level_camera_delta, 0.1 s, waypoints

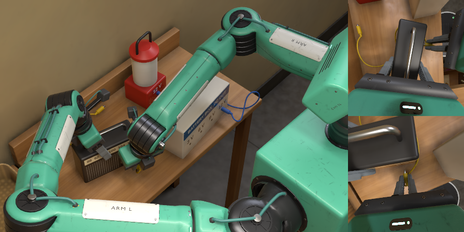R -90 1263 910, -16 95 27, 86 0 51, 11. L -187 1222 939, 30 94 17, 51 -1 -86, 65. Base. Camera 1311, 1 76 65, 100 -1 0

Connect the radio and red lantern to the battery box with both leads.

R501500500500500500489 L501504500500500500490 B500500500
